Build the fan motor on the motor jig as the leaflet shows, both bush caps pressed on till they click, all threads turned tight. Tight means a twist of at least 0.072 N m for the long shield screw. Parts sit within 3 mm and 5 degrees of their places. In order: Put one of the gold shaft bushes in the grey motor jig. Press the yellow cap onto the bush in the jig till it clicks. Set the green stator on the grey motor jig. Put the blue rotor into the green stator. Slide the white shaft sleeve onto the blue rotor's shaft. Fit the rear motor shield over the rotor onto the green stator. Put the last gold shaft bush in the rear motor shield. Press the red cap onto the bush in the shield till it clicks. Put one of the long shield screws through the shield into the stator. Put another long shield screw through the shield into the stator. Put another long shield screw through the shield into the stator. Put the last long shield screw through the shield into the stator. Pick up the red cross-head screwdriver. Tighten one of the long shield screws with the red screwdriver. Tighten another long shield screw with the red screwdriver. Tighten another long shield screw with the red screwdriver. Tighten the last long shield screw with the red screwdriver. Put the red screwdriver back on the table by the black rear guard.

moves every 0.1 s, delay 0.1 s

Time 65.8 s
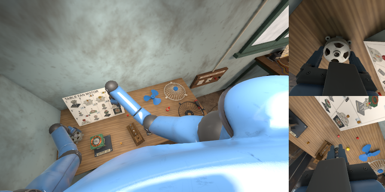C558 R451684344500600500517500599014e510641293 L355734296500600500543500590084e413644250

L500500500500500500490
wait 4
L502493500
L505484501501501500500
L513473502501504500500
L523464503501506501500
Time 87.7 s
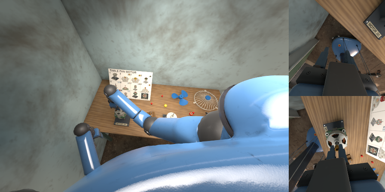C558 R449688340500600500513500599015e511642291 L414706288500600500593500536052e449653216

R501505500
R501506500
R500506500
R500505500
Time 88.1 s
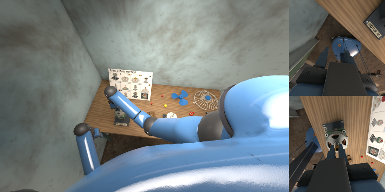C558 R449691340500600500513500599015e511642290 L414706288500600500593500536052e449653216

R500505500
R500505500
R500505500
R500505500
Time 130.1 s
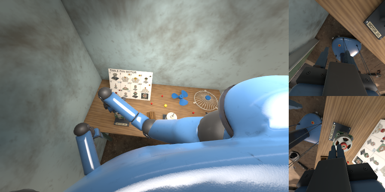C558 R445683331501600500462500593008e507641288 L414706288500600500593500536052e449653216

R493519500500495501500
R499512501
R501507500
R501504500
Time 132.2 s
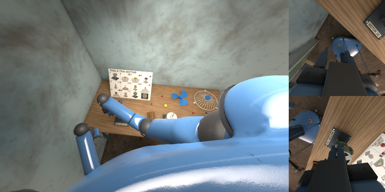C558 R438697331500600501448499585008e505640288 L414706288500600500593500536052e449653216

R500505500
R500505500
R500505500
R500505500
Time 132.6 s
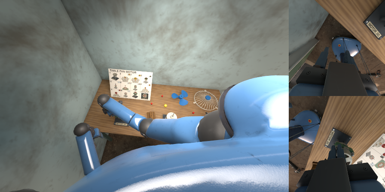C558 R438700331500600501448499585008e505640288 L414706288500600500593500536052e449653216

R500504500
R500504500
R501505500
R501505500
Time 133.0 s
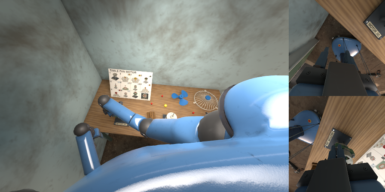C558 R438702331500600501448499585008e505640288 L414706288500600500593500536052e449653216

R500505500
R500500500
hold
hold
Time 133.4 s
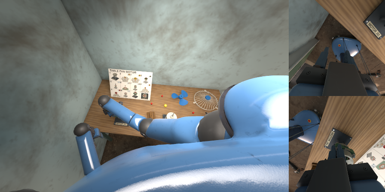C558 R437702331500600501448499585008e505640289 L414706288500600500593500536052e449653216

hold
hold
hold
R500498500
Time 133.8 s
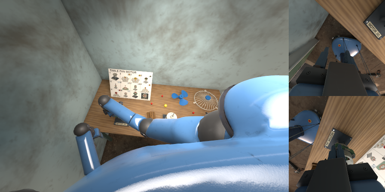C558 R438702331500600500448500585008e505640288 L414706288500600500593500536052e449653216

R500497499500500501500
R500497499
R500498499
R500500499
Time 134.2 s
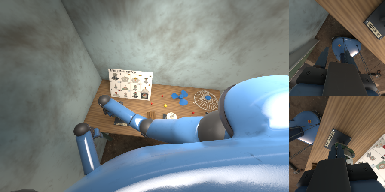C558 R438701331499600501448499585008e506641288 L414706288500600500593500536052e449653216

R500502499
R500504500
R500504500
R500504500
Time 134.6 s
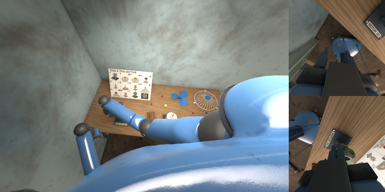C558 R438703331499600501448499585008e506640288 L414706288500600500593500536052e449653216

R500505500
R500504500
R500500500
hold
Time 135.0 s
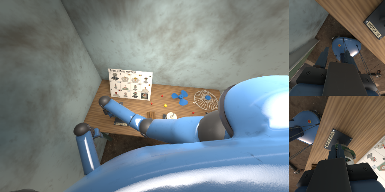C558 R437704331499600501448499585008e505640288 L414706288500600500593500536052e449653216

hold
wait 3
R499500500500500500510
R499500500501500500508
hold
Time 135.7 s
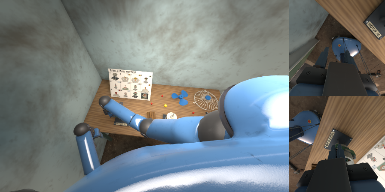C558 R438704331499600501448499585008e505640288 L414706288500600500593500536052e449653216

hold
hold
hold
R501498500 L501499501500500500470
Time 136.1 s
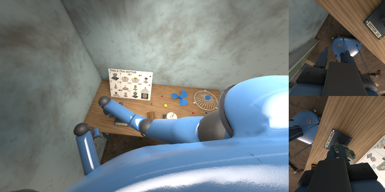C558 R437704331499600501448498585016e506640288 L414706288500600500593500536052e449653216

R501492500 L503496508
R502484500 L505493517
R507475503500503500500 L508488529500499500500
R516470507499507500530 L511483541
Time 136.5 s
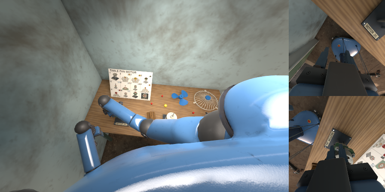C558 R438700331499600502448498585016e506641288 L415704292500600500593500536046e448654219

R531474513499512500500 L513480548
R544482518500517500500 L514479550500499500500
R552492520500521500500 L514478551
R556499520500523500500 L514478550500499500500
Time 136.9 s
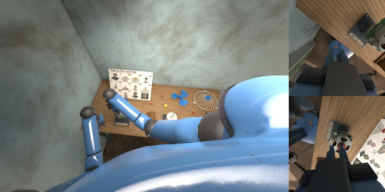C558 R448690335499600501460498592018e514644287 L420697309500600500593500537022e442653236

R558504519500524500500 L514480548
R558506518500524500500 L512481544501499500500
R558506516500524499500 L509485533
R559506513500524499500 L506491521
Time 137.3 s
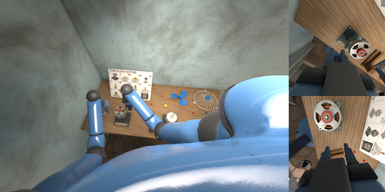C558 R475690344498600502500498600046e527649284 L427687333500600500592501539022e440648257

R560506511501525500500 L502496509
R560506509501525500500
R560506507500524500500 L500499499
R559507506500524500500
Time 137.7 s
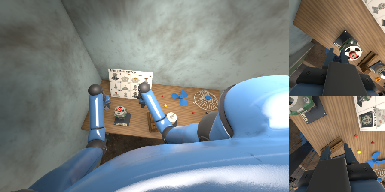C558 R499692349499600502533498595046e538652279 L428685339500600500592500539022e440646262

R559507502501525499500
R560506498501525499500
R560506495500524500500
R560506492500524500500
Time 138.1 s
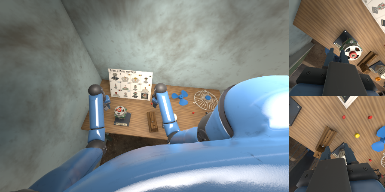C558 R529695350499600503569498572046e544653272 L428685339500600500592500539022e440646262

R560507490501525500500
R560507490501525500500
R560507488500524500500
R559507485500523500500
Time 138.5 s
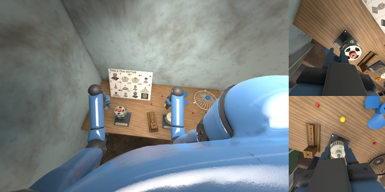C558 R552698347499600504589499546046e546654266 L428685339500600500592500539022e440646262

R558509482500523500500
R557511481500523500500
R554511481500522499500
R549511482500520499500
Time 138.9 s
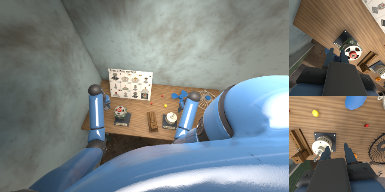C558 R581702339499600504600501507046e547654265 L428685339500600500592500539022e440646262

R537509486500515500500
R525505492500510500500
R512502497
R503501499500501499500
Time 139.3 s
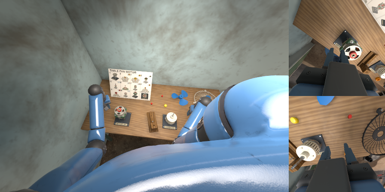C558 R598706332499600505598501483046e549654267 L428685339500600500592500539022e439646262

hold
hold
hold
B499497500
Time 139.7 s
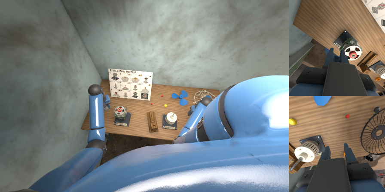C558 R599706332500600505598501482046e549654267 L428685339500600500592500539022e440646262

B496493500
B493488500
R503500500 B491483500
B489477500
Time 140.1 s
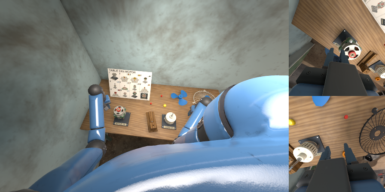C558 R599706332501600505598500482046e551654266 L429685338500600500592500539022e441646262

B487473500
B485469499
B483466499
B482464500
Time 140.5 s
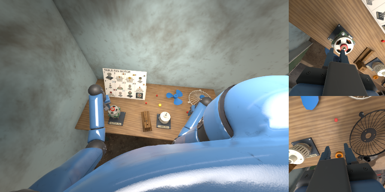C558 R599706332501600505598500482046e550654267 L428685339500600500592500539022e440646262

B481462500
B480459500
B479458500
B478457500
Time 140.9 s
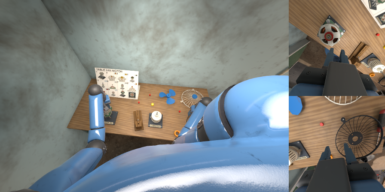C558 R599706332501600505598500482046e550654267 L429685339500600500592500539022e440646262

B478457499
B479458499
B479459500
B480461500
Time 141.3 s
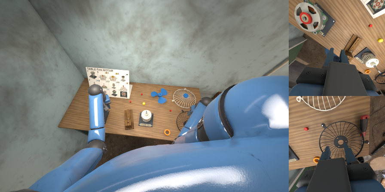C558 R599706332500600505598501482046e549654267 L428685339500600500592500539022e439646262

B482463500
B483466500
B484469500
B486473499
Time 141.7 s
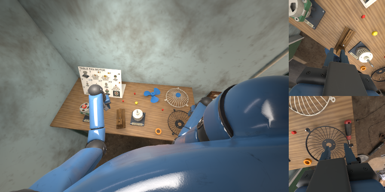C558 R599706332500600505598501482046e551654267 L428685339500600500592500539022e441646262

B489477500
B491481500
B493486500
B495491500
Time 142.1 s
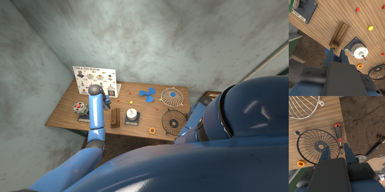C558 R598706332500600505598501482046e549654267 L428685339499600500592500539022e439646262

hold
hold
hold
hold
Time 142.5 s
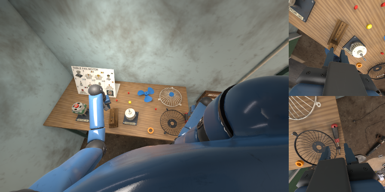C558 R598706332500600505598501482046e549654267 L428685339499600500592500539022e439646262

hold
hold
hold
R500504500e500504500 L500503500e500504500
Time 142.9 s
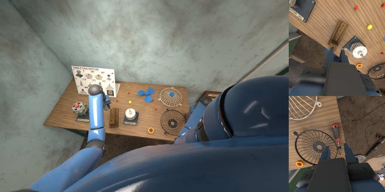C558 R599706332500600505598500482046e550654267 L428685339500600500592500539022e440646262

R499511500e500511500 L499511500e500511500
R499518500e500518500 L499519500e500518499
R500523500e500521500 L500524500e500521499
R500524500e500521500 L500525500e500521499
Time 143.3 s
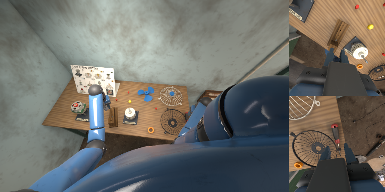C558 R599706332500600505598500482046e549654267 L428685339500600500592500539022e440646262

R501521500e500520500 L501521500e500520499
R501516499e500520500 L501515499e500520501
R500508499e500515500 L500507499e500514501
hold
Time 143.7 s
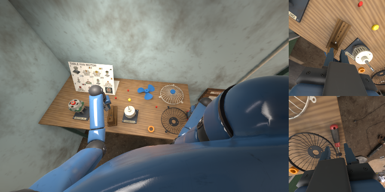C558 R599707332500600505598500482046e549654267 L428686338500600500592500539022e439646262

hold
R500500500 L500501500
hold
hold
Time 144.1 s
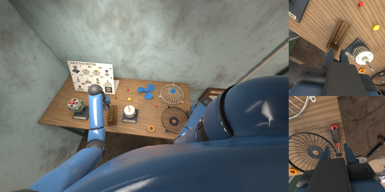C558 R599706332500600505598500482046e550654267 L428684339500600500592500539022e440646262

L500506500
L499514499
L499525498
L498534498
